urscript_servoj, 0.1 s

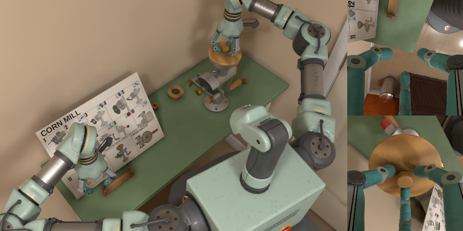R joints 110 42 -99 71 -119 119 46, 582 -332 309, 3 0 -100, -54 84 -1, 35, tips 0 -26 146, 21 13 146, -23 14 146. L joints 84 66 -74 132 -127 124 -99, 358 301 210, -1 0 -100, -52 -85 1, 45, tips 0 30 146, 26 -15 147, -26 -15 147. Torso joints 384. Base. Camera -222 356 1227, 53 -31 -79, -49 -87 0
servoj([1.9139, 0.7360, -1.7352, 1.2451, -2.0702, 2.0756, 0.7982]) # right
rq_move(192) # right
set_thumb([0.000, -0.026, 0.146]) # right
set_index([0.021, 0.013, 0.146]) # right
set_middle([-0.023, 0.014, 0.146]) # right
servoj([1.4680, 1.1507, -1.2871, 2.2974, -2.2246, 2.1642, -1.7251]) # left
rq_move(175) # left
set_thumb([0.000, 0.030, 0.146]) # left
set_index([0.026, -0.015, 0.147]) # left
set_middle([-0.026, -0.015, 0.147]) # left
set_torso([0.384])
set_base([0.000, 0.000, 0.0000])

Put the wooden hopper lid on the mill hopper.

rq_move(131) # right
set_thumb([0.000, -0.043, 0.147]) # right
set_index([0.037, 0.022, 0.147]) # right
set_middle([-0.037, 0.022, 0.146]) # right
set_index([0.027, -0.016, 0.147]) # left
set_middle([-0.026, -0.016, 0.147]) # left
set_base([0.000, 0.000, 0.0002])
